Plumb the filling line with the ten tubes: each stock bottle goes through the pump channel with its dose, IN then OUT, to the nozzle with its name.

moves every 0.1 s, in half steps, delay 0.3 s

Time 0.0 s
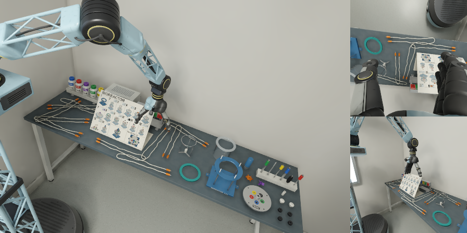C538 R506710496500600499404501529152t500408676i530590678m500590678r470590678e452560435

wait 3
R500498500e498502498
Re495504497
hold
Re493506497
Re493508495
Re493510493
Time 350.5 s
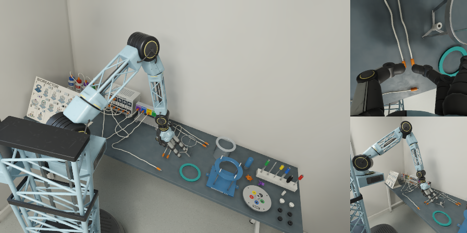C538 R536781521525597504581481445014t500480657i530625657m500517660r470623659e481606506

R496532501
R498546500
R498550502
R498548500
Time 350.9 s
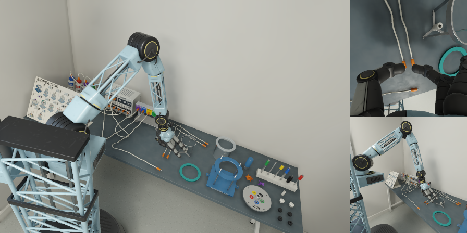C538 R536782521525597504582481445014t500480657i530625657m500517660r470622659e482607506

R498540498
R498532498
R498524500t500501501m500498500r500502498
R500516502t500505501m500495500
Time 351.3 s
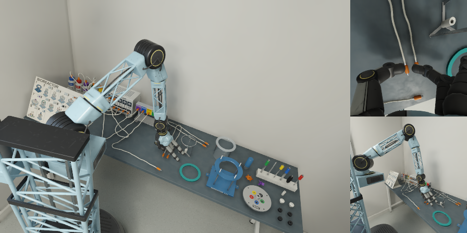C538 R535793521525597504582481445014t500480657i530625657m500517660r470622659e490615506

R502510500t500505500m500495500
Rm500495500
R500506500t500503500m500495500
Rt500503500m500496500
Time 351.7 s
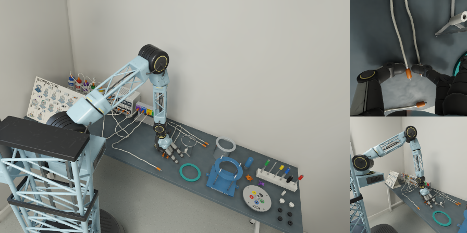C538 R535798521525597504582481446011t500481658i530625657m500516660r470622660e494619505

Rt500499500m500499499
Rt500500499i500496504m500498498r500501499
Ri500494505r500499501
Rt500502500i500493506m500496499r500498502
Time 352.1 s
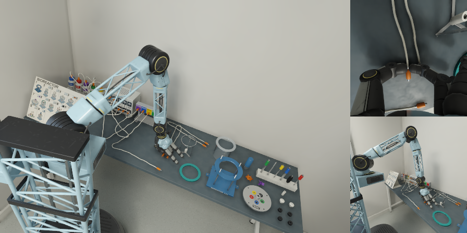C538 R535799521525597504582481445001t500486657i530625657m500510660r470621660e495620505

Rr500498501
Ri500494504m500497500r500498501
Rr500499501
Rm500497499r500496503
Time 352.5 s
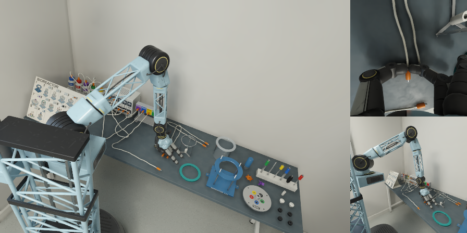C538 R535799521525597504582481445000t500486656i530619661m500509658r470620661e495620505

R500490500i500501500r500497502
R500472500i500503498r500500499
R500452500t500503499m500496498r500502499
R500444500m500495498r500501499
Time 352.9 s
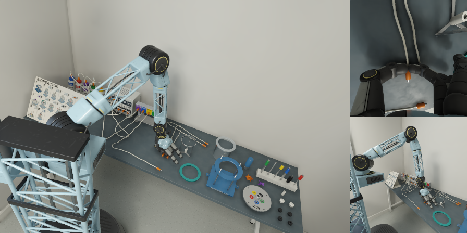C538 R535799521525597504582481445000t500486657i530613665m500509659r470618663e495620505

R500464500t500504498i500499501m500494497r500498502
R500488500i500496503r500499500
Rt500505498i500495504m500493496r500502498
Ri500495503m500492496
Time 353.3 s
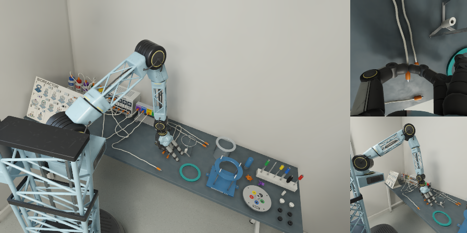C538 R535790521525597504582481445000t500486657i530616664m500508659r470618663e489612505

R500494500t500506497i500496502m500491495r500504497
R500478500i500497502m500490495r500504497
R500456500t500507496i500498501m500489494
R498434500i500498501m500488493r500503498
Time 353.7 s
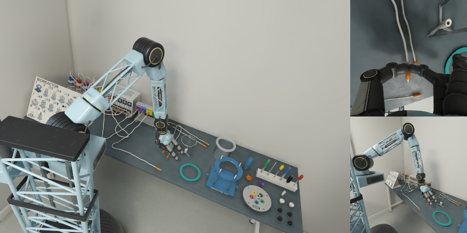C538 R535789521525597504582481445000t500487658i530612667m500508660r470611668e487611506

R500418500t500508496i500498501r500502498
R500404500t500509495m500487492
R498398502498496500500m500486492
R492418515491474508500t500510495m500485491r500497502
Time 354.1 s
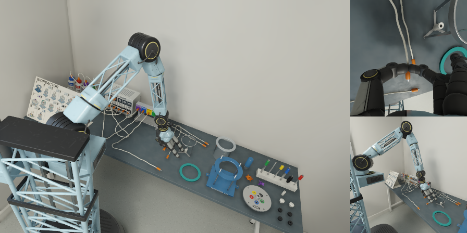C538 R535780521525597504582481446000t500487658i530608669m500508660r470613667e480605506

R484446527483452517500t500510494i500501500m500484490r500496503e434492529
R481472535479438522500t500511494e466506526
R480484538481434523500t500511493m500483489e494510515
R479488536486434525500m500482488e514508502
